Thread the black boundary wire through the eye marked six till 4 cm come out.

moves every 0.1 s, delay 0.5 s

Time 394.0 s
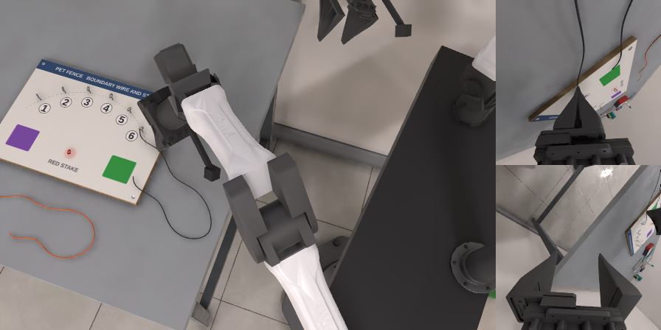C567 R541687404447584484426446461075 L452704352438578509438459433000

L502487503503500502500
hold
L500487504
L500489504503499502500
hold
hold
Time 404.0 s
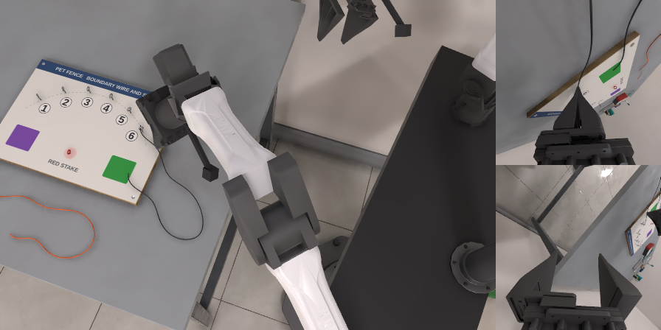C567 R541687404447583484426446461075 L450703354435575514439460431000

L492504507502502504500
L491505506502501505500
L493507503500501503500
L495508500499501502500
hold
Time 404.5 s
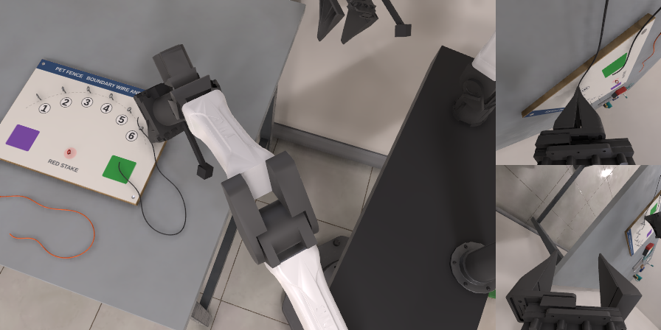C567 R541687404447583484426446461075 L447703357431571518440459431000

hold
hold
L498510496498500500526
hold
hold
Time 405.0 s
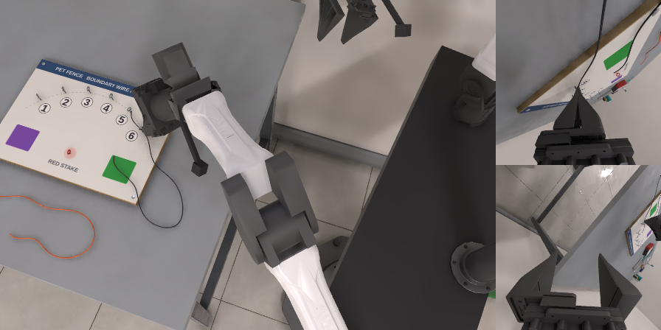C567 R541687404447583484426446461075 L444702360428566522441459431000

hold
hold
hold
L499508497
L502504496499499500500
L505499495
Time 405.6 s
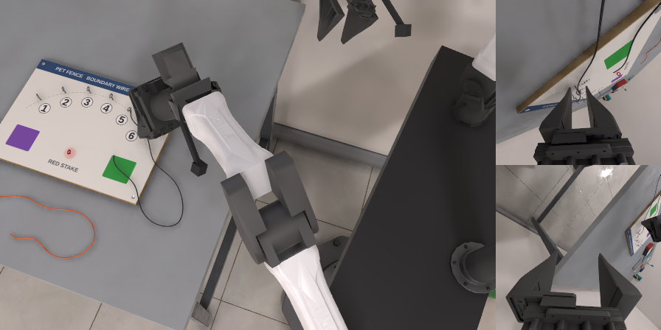C567 R541687404447583484426446461075 L444702360428566522440458431026

L511490494
L518480493499500500500
L524467493500500500500
L526457493
L523454493
L519459492502500501500
L514469492
L510479492
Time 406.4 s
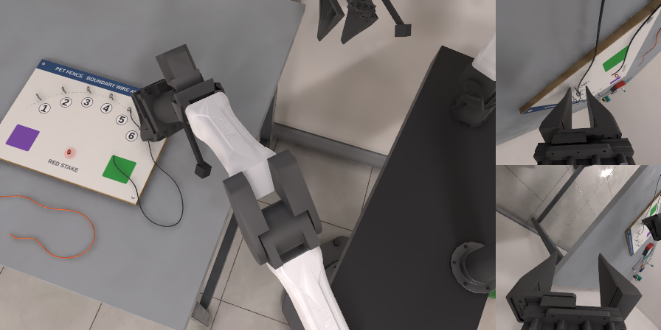C567 R541687404447583484426446461075 L449700358429567521440458432026

L507488494
hold
hold
hold
hold
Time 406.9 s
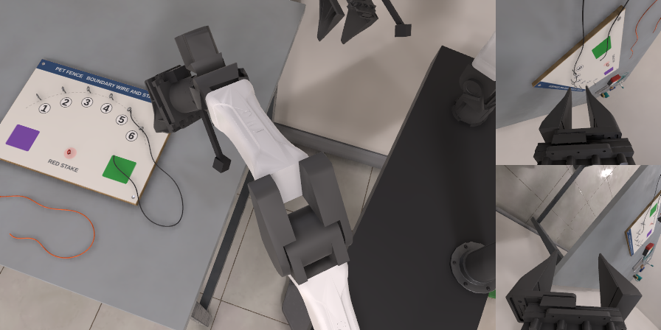C567 R541687404447583484426446461075 L457685355429566523440459431026

hold
hold
hold
hold
hold
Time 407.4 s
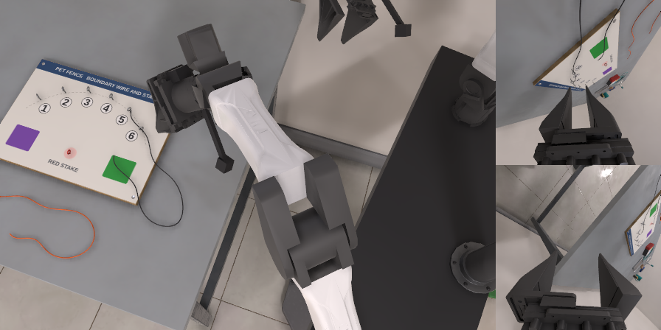C567 R541687404447583484426446461075 L458684354429567522440459431026

hold
hold
hold
hold
hold
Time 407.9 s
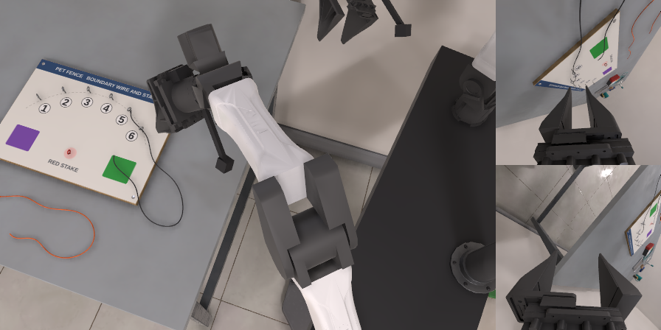C567 R541687404447583484426446461075 L458685354429567522440459431026

done
